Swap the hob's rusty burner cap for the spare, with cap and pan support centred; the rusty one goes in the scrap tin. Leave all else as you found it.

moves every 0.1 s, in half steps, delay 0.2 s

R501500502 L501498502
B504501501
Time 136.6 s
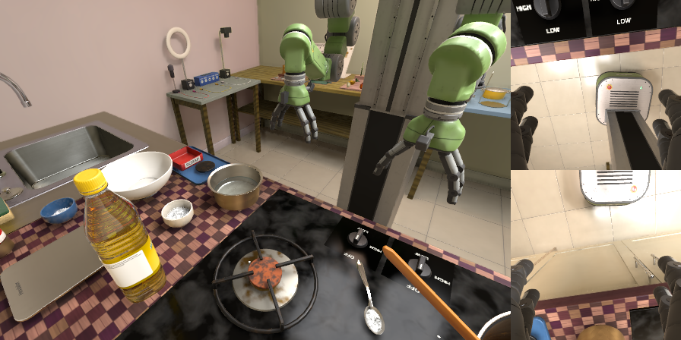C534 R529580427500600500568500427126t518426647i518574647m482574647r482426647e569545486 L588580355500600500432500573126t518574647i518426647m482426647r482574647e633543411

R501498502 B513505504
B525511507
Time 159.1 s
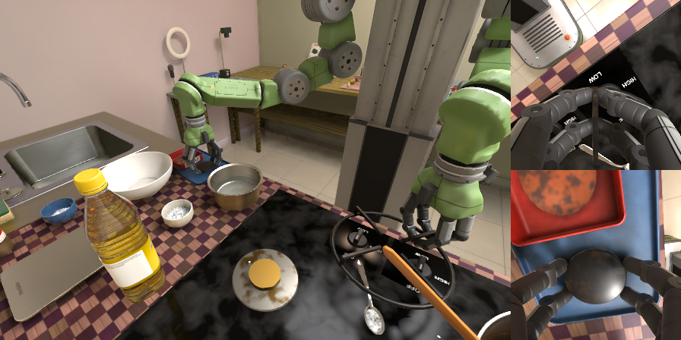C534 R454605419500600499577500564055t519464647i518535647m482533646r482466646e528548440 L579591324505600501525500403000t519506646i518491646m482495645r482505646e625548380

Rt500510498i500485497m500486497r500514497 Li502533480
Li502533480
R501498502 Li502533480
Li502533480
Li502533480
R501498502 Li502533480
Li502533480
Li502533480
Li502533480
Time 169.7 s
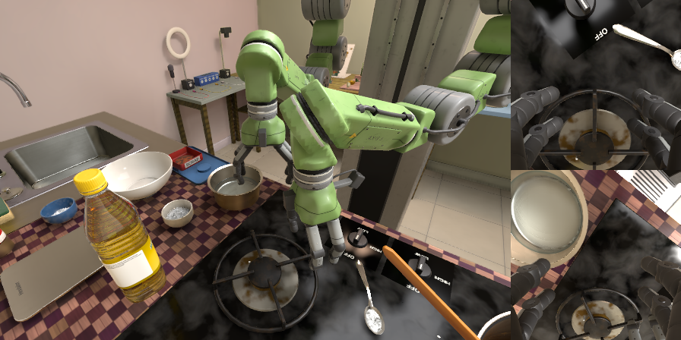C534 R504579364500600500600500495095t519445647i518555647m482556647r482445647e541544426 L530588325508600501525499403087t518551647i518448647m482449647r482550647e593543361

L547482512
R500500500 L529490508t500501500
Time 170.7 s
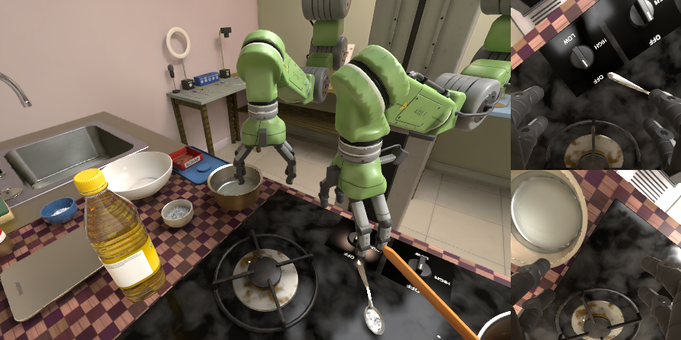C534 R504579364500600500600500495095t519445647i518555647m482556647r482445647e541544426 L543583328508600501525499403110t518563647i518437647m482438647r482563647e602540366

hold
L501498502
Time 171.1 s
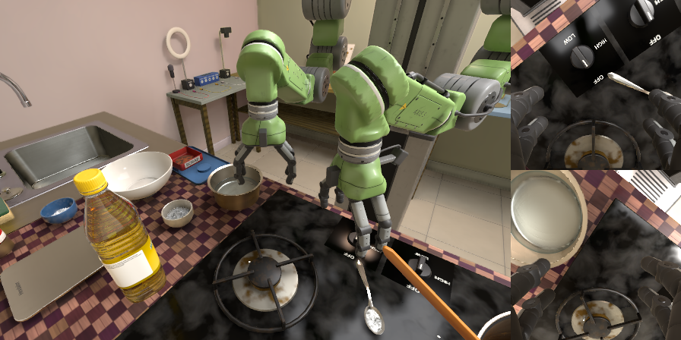C534 R504579364500600500600500495095t519445647i518555647m482556647r482445647e541544426 L543583328508600501525499403110t518563647i518437647m482438647r482563647e602540366

hold
hold
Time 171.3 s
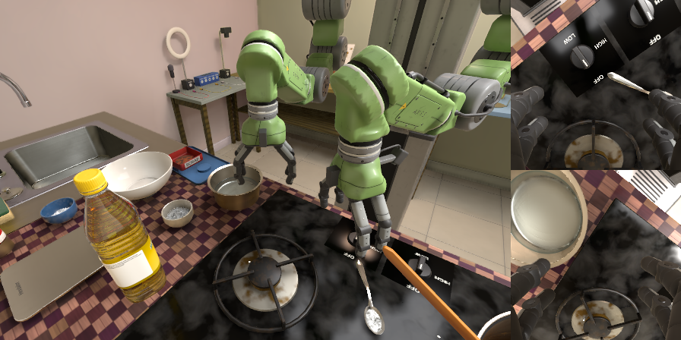C534 R504579364500600500600500495095t519445647i518555647m482556647r482445647e541544426 L543583328508600501525499403110t518563647i518437647m482438647r482563647e602540366

hold
hold
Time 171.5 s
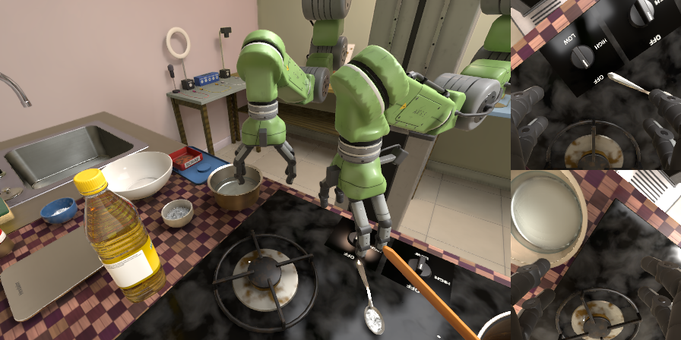C534 R504579364500600500600500495095t519445647i518555647m482556647r482445647e541544426 L543583328508600501525499403110t518563647i518437647m482438647r482563647e602540366

hold
hold
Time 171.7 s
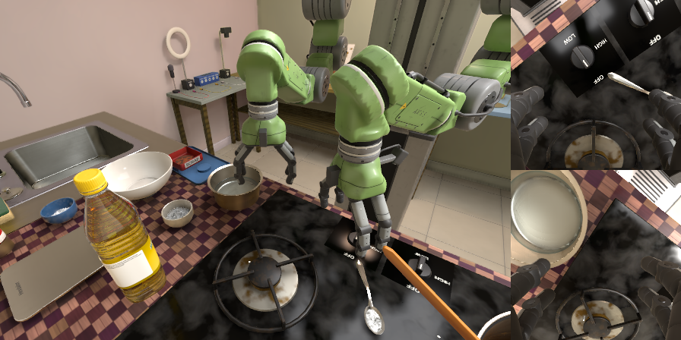C534 R504579364500600500600500495095t519445647i518555647m482556647r482445647e541544426 L543583328508600501525499403110t518563647i518437647m482438647r482563647e602540366

done
